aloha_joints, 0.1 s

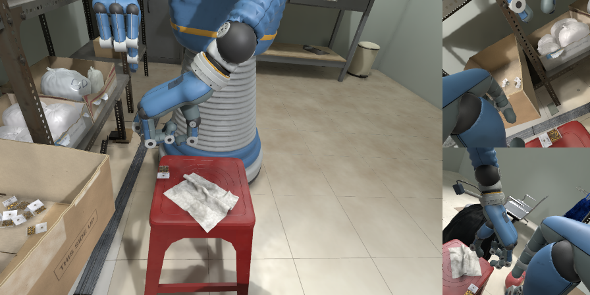R joints 120 14 -8 143 -24 73 -7, 486 -291 448, 23 10 -97, 95 17 25, 8, tips 26 50 198, 29 98 199, 11 70 120, -19 65 106. L joints 92 -15 24 59 30 -24 -99, 645 -182 288, -1 1 -100, -7 100 1, 18, tips 30 -44 176, 31 -106 178, 10 -70 119, -19 -65 106. Torso joints 194. Camera 1213 -125 700, -80 12 -58, 7 99 11
[1.611, -0.266, 0.419, 1.035, 0.515, -0.412, -1.723, 0.11, 0.030, -0.044, 0.176, 0.031, -0.106, 0.178, 0.010, -0.070, 0.119, -0.019, -0.065, 0.106, 2.098, 0.238, -0.148, 2.492, -0.423, 1.276, -0.131, 0.05, 0.026, 0.050, 0.198, 0.029, 0.098, 0.199, 0.011, 0.070, 0.120, -0.019, 0.065, 0.106, 0.194]

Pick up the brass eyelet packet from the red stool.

[1.590, -0.272, 0.417, 1.004, 0.499, -0.438, -1.741, 0.11, 0.030, -0.044, 0.176, 0.031, -0.106, 0.179, 0.010, -0.070, 0.120, -0.019, -0.065, 0.106, 2.097, 0.239, -0.145, 2.490, -0.433, 1.279, -0.131, 0.07, 0.027, 0.049, 0.198, 0.028, 0.101, 0.200, 0.010, 0.070, 0.120, -0.019, 0.065, 0.107, 0.194]
